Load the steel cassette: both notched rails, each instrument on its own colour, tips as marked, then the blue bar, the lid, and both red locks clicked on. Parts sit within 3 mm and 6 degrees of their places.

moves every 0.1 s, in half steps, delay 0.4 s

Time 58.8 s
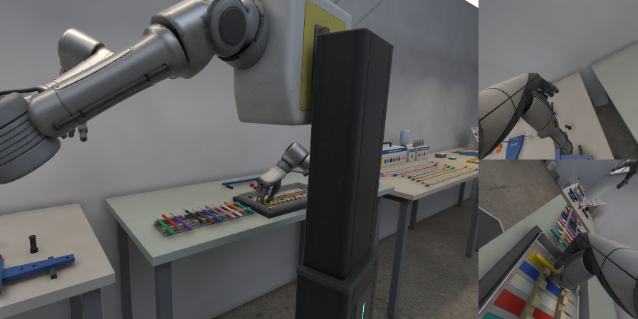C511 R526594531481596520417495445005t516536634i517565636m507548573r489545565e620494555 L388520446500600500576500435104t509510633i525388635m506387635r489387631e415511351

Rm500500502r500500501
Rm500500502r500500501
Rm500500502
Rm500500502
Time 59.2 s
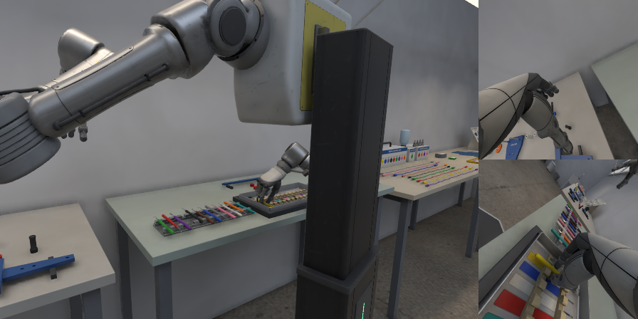C511 R526594531481596520417495445005t516536634i517566636m507548576r489544570e620494555 L388520446500600500576500435104t509510633i525388635m506387635r489387631e415511351

hold
Rm500499501
R502496499
R502482499
R499464498
R488446491499500498500
R472438481496500498500
R446454464492498496500
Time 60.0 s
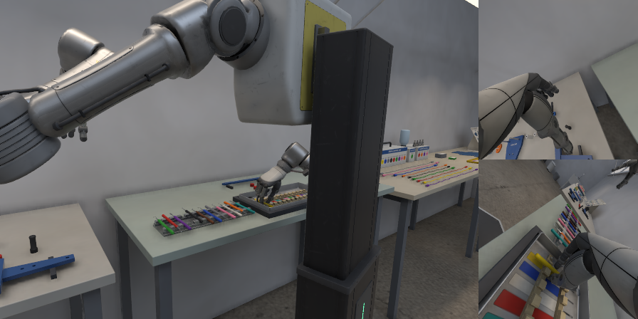C511 R526594531481596520417495445005t516536634i517566636m507547580r489544571e620493556 L388520446500600500576500435104t509510633i525388635m506387635r489387631e415511351

R421478448489498496500
R406492439488498494500
R405496438487498493500e381544543
R405496438487496493500
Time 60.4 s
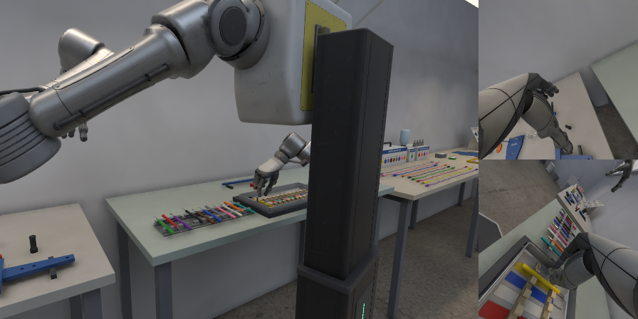C511 R522583529482597519417495445004t516536634i517566636m507547580r489544571e617486561 L388519446500600500576500435104t509510633i525388635m506387635r489387631e415511351

R405496438485496494500
R404498436485498494500
R405498438487498493500
R410504441488498494500
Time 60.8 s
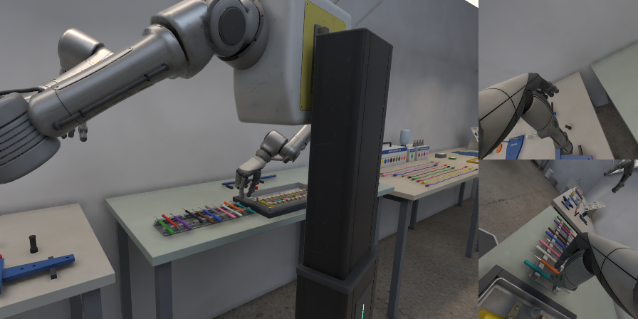C511 R503582516486599510417494444004t516536634i517566636m507547580r489544571e596493570 L388520446500600500576500435104t509510633i525388635m506387635r489387631e415510351

R419512449489498496500
R448522467493500498500
R478526485497500500500
R496518495498500501500
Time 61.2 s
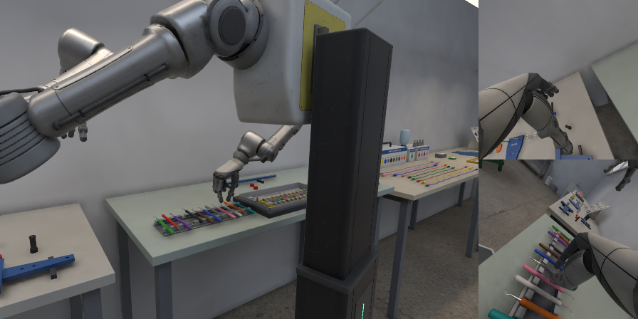C511 R483582503492600500418493443004t516536634i517566636m507547580r489544571e571502573 L388520446500600500576500435104t509510633i525388635m506387635r489387631e415510351

R502508499
R503502500
hold
hold
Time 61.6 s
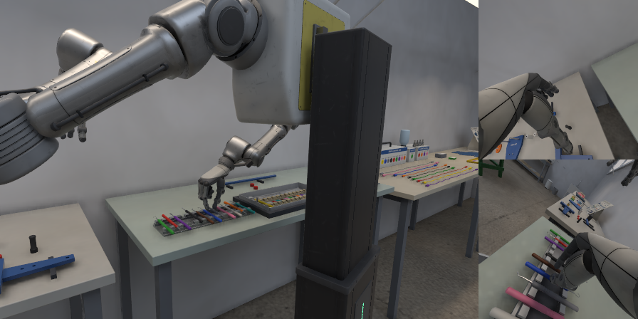C511 R474587497494600496418492443004t516536634i517566636m507547580r489544571e557508570 L387520445500600500576500435104t509510633i525388635m506387635r489387631e415510351

hold
hold
R504498499
hold
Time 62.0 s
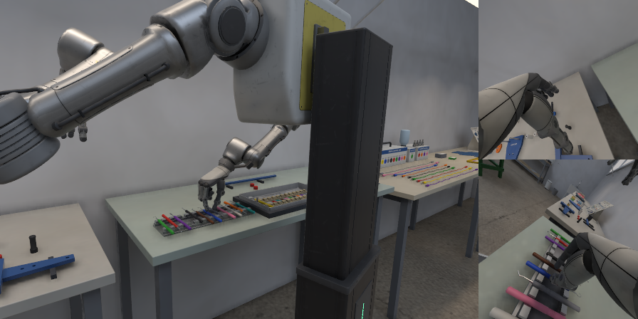C511 R474588497493600495418492443004t516536634i517566636m507547580r489544571e557509570 L388520446500600500576500435104t509510633i525388635m506387635r489387631e415510351

hold
R503500500
hold
R503500500
R504510502
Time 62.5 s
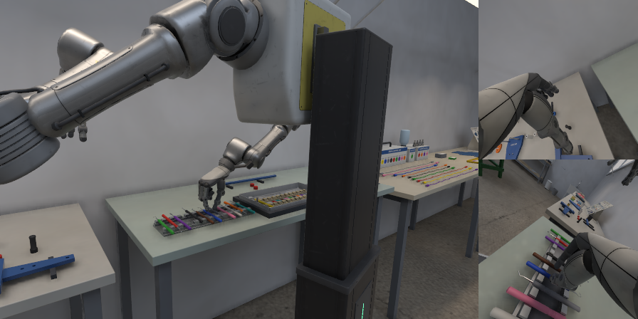C511 R474588497493600495418492443004t516536634i517566636m507547580r489544571e558509570 L388520446500600500576500435104t509510633i525388635m506387635r489387631e415510351

R507522502e498504497
R507530502e496510495
R504528502e497514492
R503518500e499512493
R503506500e499504496
Re499500498
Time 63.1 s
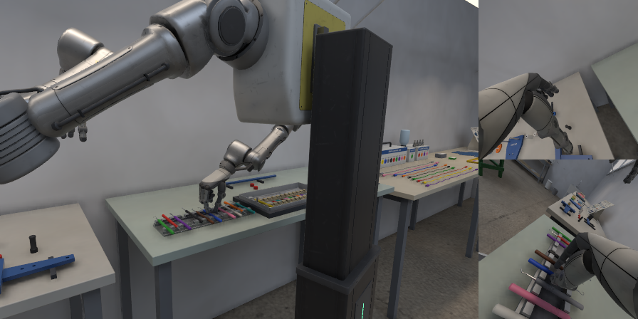C511 R475591497493600496418492443004t516536634i517566636m507547580r489544571e558510569 L388520446500600500576500435104t509510633i525388635m506387635r489387631e415510351

Rt500501500i500497499
Rt500504500i500493499
Ri500494500
Rt501504500i500499500
